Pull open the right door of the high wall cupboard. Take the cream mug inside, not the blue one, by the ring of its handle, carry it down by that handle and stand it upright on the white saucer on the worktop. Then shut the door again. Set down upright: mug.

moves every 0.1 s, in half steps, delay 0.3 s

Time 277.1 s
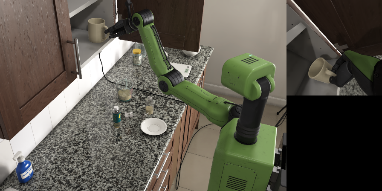C535 R462654590410542507523534591009t515531624i520550624m503559626r488551622e530686533

hold
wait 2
R496498498
hold
hold
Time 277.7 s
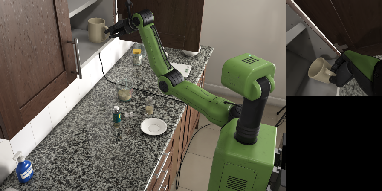C535 R462654590410543507523534591008t515531624i523550624m504559626r488550622e530686533

R496500498
Ri497490496m500487494
R496498498
R498488498506498503500
R502478498512498505500
R508470497517498508500
R515466493519498508500
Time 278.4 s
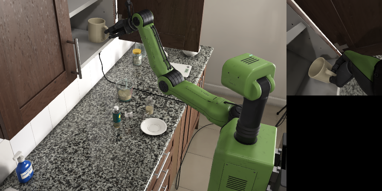C535 R461654590410542507523534591008t515531624i520550624m503559626r488550622e530686533

R519470494518498506500t500518494m501491496r499504501
R517476494514500505500t498520493i500485493r499506503
R509488495t497521492i500484492r499507503
hold
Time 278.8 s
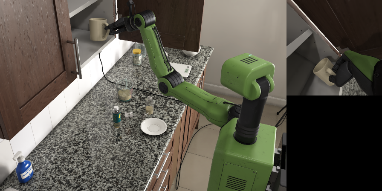C535 R464648590408537511520522595006t519533623i520553625m503555624r488545619e531689534

Rt497521492i499485493
hold
hold
hold
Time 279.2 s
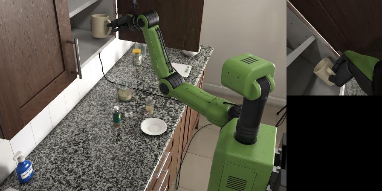C535 R465647589407536512520520596006t518533624i521552625m503555624r488546620e531690534

R502494496t496520493i501484493m501491496
hold
hold
Rt495520492i503483492r499507503
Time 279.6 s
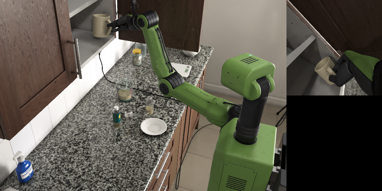C535 R465647589407536512520520596006t518533623i517553625m503555624r488546620e531690534

hold
hold
R512490483504500500500t495520492i500485493m501491495r499506503
R527484470
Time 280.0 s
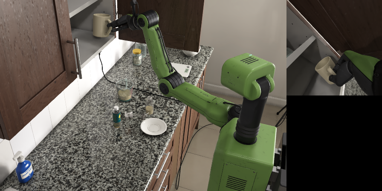C535 R465646589407536512520520596006t517533624i519553625m503555625r488547620e531690534

R544478460504500500500
R556482455504502500500
R571502452504506500500
R576528457502510500500
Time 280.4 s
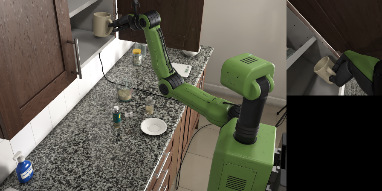C535 R470644584408536513520518596006t517533624i520552625m503556625r488548620e532691534

R563558466502514500500t494520492m501490495
R544582476504514500500
R526596484502512498500
R515600487500510498500
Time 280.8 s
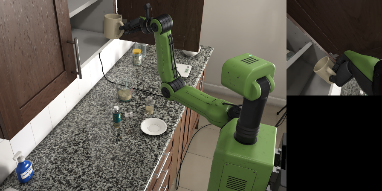C535 R484649576409535520527516595006t516533624i520552624m503556625r488548620e536701538

R509602489498508496500
R511602491498506496500
R511602493498506496500
R511602495498506496500
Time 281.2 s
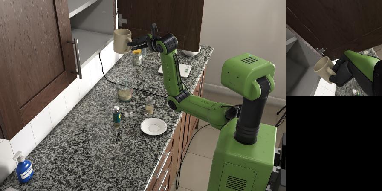C535 R489670574411537527534515593006t516533624i520552624m504556625r488548620e546720539

R510600497
R512600497500504498500
R514600499
R514600499
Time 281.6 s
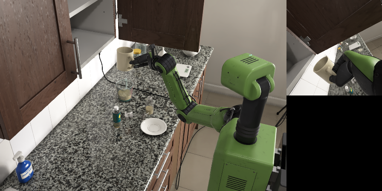C535 R491692573413539530539515591006t516533624i520552624m504556625r488548620e559734538

R516600502502498502500t494520492i500485493r499506503
R518600504
R520600506502494502500
R521600508502492502500
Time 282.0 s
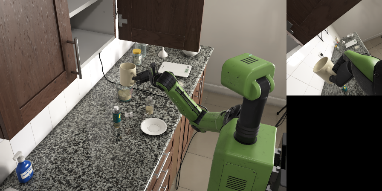C535 R493711573414540531540515591006t516533624i520552624m504556625r488548620e577745536

R525600510502490502500i499487494m501489494
R529598515502486502500
R530592519502480502500
R530584523502476502500
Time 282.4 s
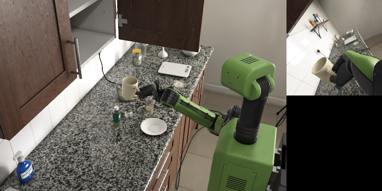C535 R497733575412538527535515592006t514533624i521551624m504556625r488549621e598746536

R530574525500474502500
R529564529500472500500
R529556531502470498500
R529550533502470496500
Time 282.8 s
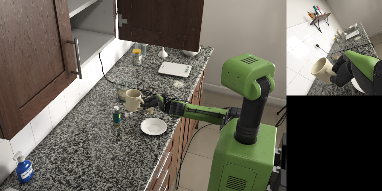C535 R504752579408537514521515597006t514533623i521551624m504556625r487549621e616736539

R531544533504470496500
R533538531506468499500t498520492
R540536528506468499500e507480507
R546534524506468499500e507486507
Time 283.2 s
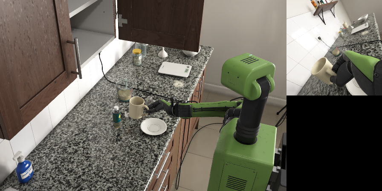C535 R510764585408539494500515599006t513533623i521551624m504557625r487550621e622725543

R550532523506470501500
R552524519506474503500
R551522511506478503500
R548518506506482503500
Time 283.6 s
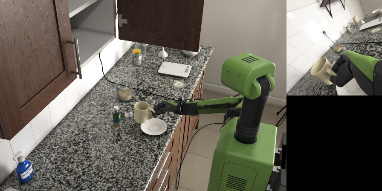C535 R519772590413542475477511597006t513533623i521551624m504557625r487550621e624722544

R540514502504488502500
R528510501502492502500
R514504499t499520493m501488494
hold
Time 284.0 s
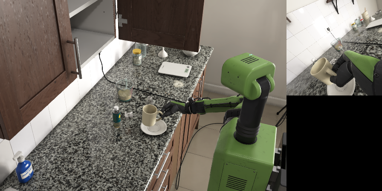C535 R531777593417542463462507592006t513533623i521551624m504557625r487550621e625722543

R500498500
hold
R500500500
R500508500498504498500
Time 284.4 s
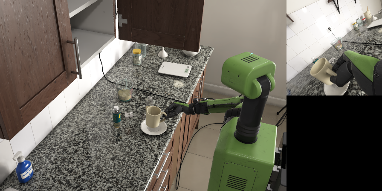C535 R533778593418542462461506592006t514533623i521551624m505557625r487550622e625722542

R500516500494510495500t500519493r499503502
R502522498494514495500
R502524496494514495500
R503524494496512496500
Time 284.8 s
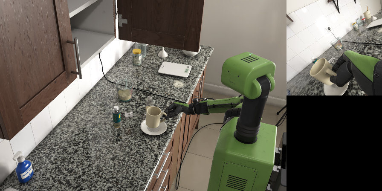C535 R533780593417543463463508592006t514533623i521551624m505557625r487550622e626723542

R500520496498510498500
R500514498500508500500
R498512496
R498510496500504502500
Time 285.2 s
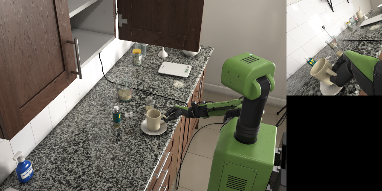C535 R533785592416545470473513595006t514533623i521551624m505556625r487550622e627725541

R498510496500504500500t500515495i499490496m499491496r500502501
Rt500505499i500497499m500497499r500501500
Rt500499500i500502500m500501500
Rt500498500i500504500m501503500r500502500
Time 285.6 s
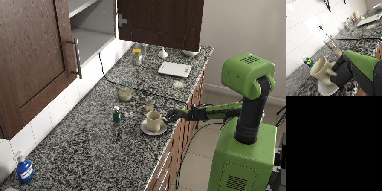C535 R533788592415545473476513596005t514533623i521550624m505556625r487551622e627728539

Rt500497499i500505500m501504500r500503500
Rm500504500r500504500
Rt500498500
Rt500500501i500506501m499502501r500506500
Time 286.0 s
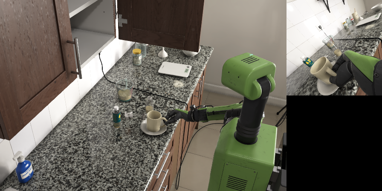C535 R533788592415545473476513596011t514530624i521553624m506559625r487553622e627728539

Rt500498501i500511501m499506500r501511499
R502500502t500494501i500514501m499510500r501516500
R504498502500498500500r501512500
R506498503t501495500i500506500r500507500
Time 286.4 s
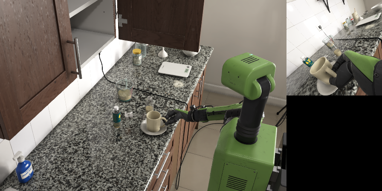C535 R533788592415545473476513596018t514529624i521560625m505562625r487559622e627728539

R506498501500498500500
R508498501500496500500
R508498503
hold
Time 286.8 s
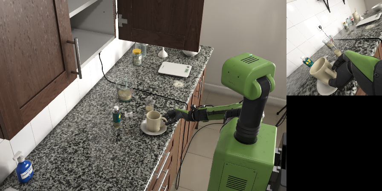C535 R534788592415545472475513596033t515523624i521571625m504571625r488572622e627728539

R502500500
hold
hold
hold
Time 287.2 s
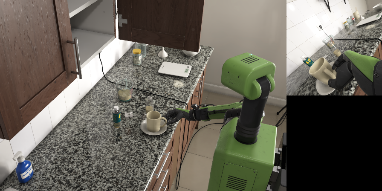C535 R535788593415545471474513596034t515522624i521571625m504571625r487572622e627727539

hold
R512500503500496500500
R523500508500492500500
R531496511500490500500
R533492513500490500500
R535484513500488500500
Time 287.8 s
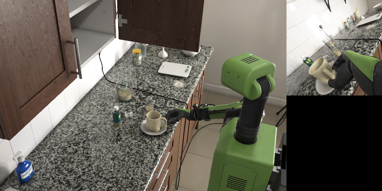C535 R539788594417545468470513595034t515522624i521571625m504571625r487572622e627726540

R535474513500486500500
R533458515502482502500
R528442519503478506500t500504500i500497500m500496500r500495500
R510426525507478515500t500512500i500489500m500489500r500488500
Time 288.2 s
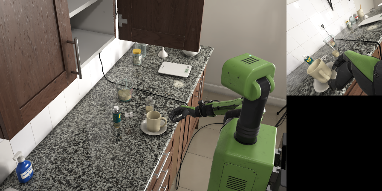C535 R545785596419545461463513592034t515522624i521571625m504571625r487572622e627722542

R491408529510480523500i500489500m500489500r500488500
R483400529511482527500t500501500i500499500m499500500r500495500
R481396526513484527500t501509498i500496499m500498499r500497500
R484394525513488527500t500503500i500497500m500497500
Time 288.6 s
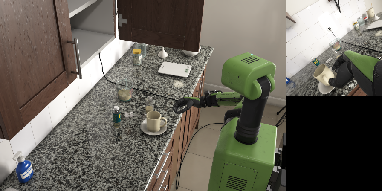C535 R548769601422539451449504586016t515531624i521563625m504562625r487562622e624717546

R486392521515488528500t500502500i500496500m500496500
R489394515515490530500i500501500m500501500
R489394513513492529500t500509497i500495498m500498499
R489394511513492527500t500501500i500499500m500498500
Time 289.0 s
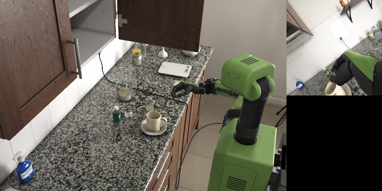C535 R544747606421529446441485579009t516535624i521559625m504560625r487559622e619714549

R489392509515492528500t500505499i500497500m500498500
R491392507515492528500t501510496i500494498m500497499
R491392507513494527500t500497502i500501501m500500501
R492392503513494527500t500501500i500499500m500499500
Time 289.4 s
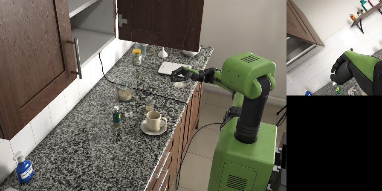C535 R542721609419518444442462572004t515539623i521557625m504559625r487559622e614711551

R492392499513494527500m500499500
R492390495513496527500t500496501i500502500m500501500
R493392491513496527500i500503501
R491394487513496527500m500501501
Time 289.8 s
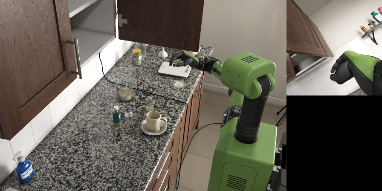C535 R541701609419510442447446565001t516541623i521556625m504557625r487559622e611707553

R490394483514496525500
R488400479512496523500
R488412477510496521500
R490432479508498517500
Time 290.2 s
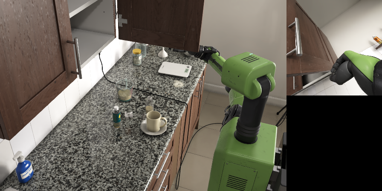C535 R539678606420500440457431557008t515536624i521559626m504558625r487559622e608703555

R491454485505498513500
R495476493501500506500
hold
hold
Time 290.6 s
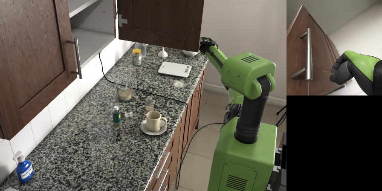C535 R537663602422495438464422552008t515536624i521559626m504558626r487559622e607701555

hold
R500500498
R498500496
R488498479504494498500e502506500
R477496462508488499500
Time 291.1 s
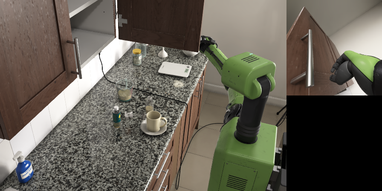C535 R537662602422494438465422552008t515536624i521559626m504558626r487559622e607701555

R467494443514484497500
R459500428514482497500
R453496419516482498500
R451498419516484500500t500498501
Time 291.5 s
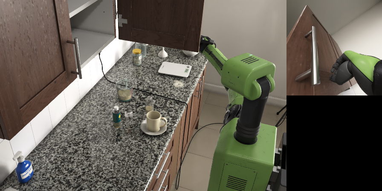C535 R533661595426498433461420545006t515537624i521559626m504558626r487559622e607702555

R449498423514488503500
R446500429510492505500t500499500
R442500432505498509500
R438500434503502512500
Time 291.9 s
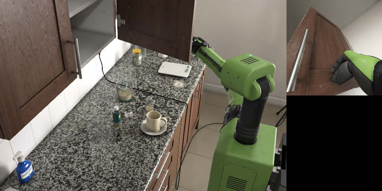C535 R523661578434506425457415531009t515535625i521559626m504558626r487559622e607703555

R432500437498508516500
R429502443494512518500
R426504451488516519500
R424504457482520518500
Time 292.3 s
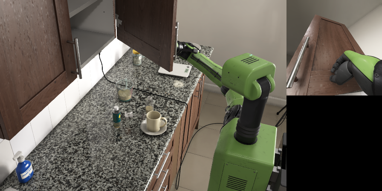C535 R508661563432501426466411531009t515535624i521559626m504558625r487559622e603710554

R423504465478522518500
R425504469474522516500
R426504475471522511500
R428504479469522507500
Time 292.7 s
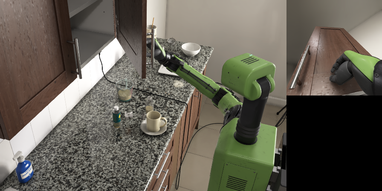C535 R495661555425485436481412543009t515535624i521559626m504558626r487559622e591725550

R427502485469522505500
R425502491470522501500
R426502495470520495500
R428500497473516491500
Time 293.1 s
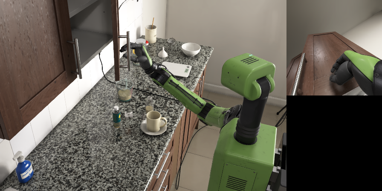C535 R477661551417466456497425566009t515535624i521559626m504558626r487559622e574739540

R438498500477512490500
R447498503481510490500
R459500504485508491500
R468500503489506491500
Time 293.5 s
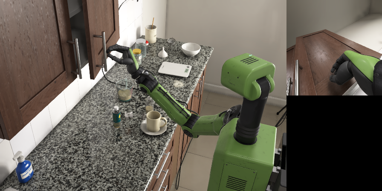C535 R464661551412463471501437578009t515535624i521559626m504558626r487559622e556744528

R476500502491504493500
R482498500492502495500
R490500501
hold
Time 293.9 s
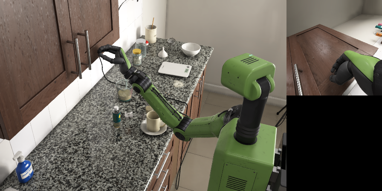C535 R456661552408467478501445583009t515535624i521559626m504558626r487559622e548743524

hold
hold
hold
R498502502r500501500
R498504502
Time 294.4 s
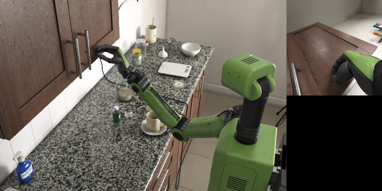C535 R455661553408467479500446584009t515535624i521559626m504558626r488558622e547743523

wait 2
R502502500m500501500r500502500
R516506498500498500500t500491500i500509500m500510500r500510500
R535510495500496500500t500490500i500511500m500511500r500512500
R553516491500492500500t500491500i500509500
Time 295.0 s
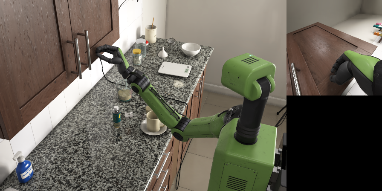C535 R455662553408467479500446584009t515535624i521559626m504558626r488558621e547743523

R561518490500488500500r500504500
R551518489500488500500
R535514491500488500500
R517508494
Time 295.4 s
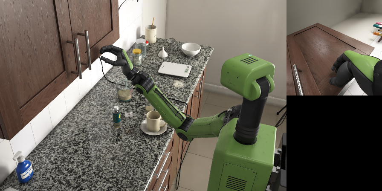C535 R465665551409468474495446584029t515525624i521569626m504569626r488570621e559746528

hold
hold
hold
hold
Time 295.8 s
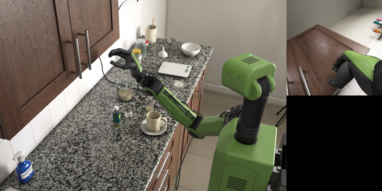C535 R470667550410468470491446584029t515525624i521569626m504569626r488570621e566746531

hold
R500498500
R502498500
hold
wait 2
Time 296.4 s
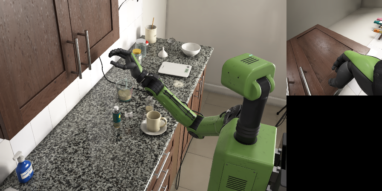C535 R470667550410468469491446584029t515525624i521569626m504569626r488570621e566746532

hold
hold
hold
hold
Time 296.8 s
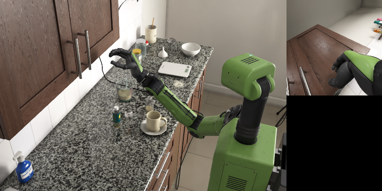C535 R470667550410468469491446584029t515525624i521569626m504569626r488570621e566746532

hold
hold
hold
hold
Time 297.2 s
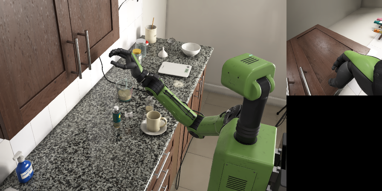C535 R470667550410468469491446584029t515525624i521569626m504569626r488570621e566746532

done
